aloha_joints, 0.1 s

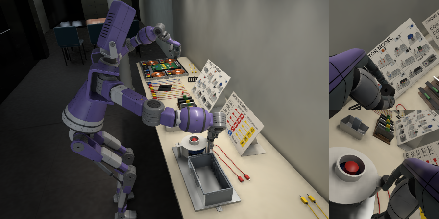R joints 100 55 -80 47 123 -77 -91, 554 -394 117, 0 0 -100, 26 96 0, 33, tips 15 13 124, 16 78 125, 7 44 74, -10 40 66. L joints 121 69 -68 102 81 -80 24, 540 318 368, 1 0 -100, -99 15 -1, 12, tips 17 -27 124, 16 -63 126, 7 -45 63, -10 -43 56. Torso joints 404. Base. Camera 182 -1318 883, 13 86 -49, 98 -18 -6
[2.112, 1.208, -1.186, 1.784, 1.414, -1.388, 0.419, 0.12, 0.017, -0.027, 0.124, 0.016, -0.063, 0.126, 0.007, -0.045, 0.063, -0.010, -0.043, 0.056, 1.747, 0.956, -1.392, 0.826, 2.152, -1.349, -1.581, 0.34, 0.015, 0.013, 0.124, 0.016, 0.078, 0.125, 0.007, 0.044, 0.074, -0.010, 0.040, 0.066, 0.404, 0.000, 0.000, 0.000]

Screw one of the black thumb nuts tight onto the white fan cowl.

[2.112, 1.209, -1.186, 1.781, 1.415, -1.387, 0.416, 0.00, 0.019, -0.044, 0.119, 0.018, -0.047, 0.120, 0.007, -0.045, 0.063, -0.010, -0.043, 0.056, 1.756, 0.951, -1.391, 0.828, 2.148, -1.356, -1.574, 0.40, 0.016, 0.013, 0.124, 0.014, 0.089, 0.125, 0.007, 0.044, 0.074, -0.010, 0.040, 0.066, 0.404, 0.000, 0.000, 0.000]
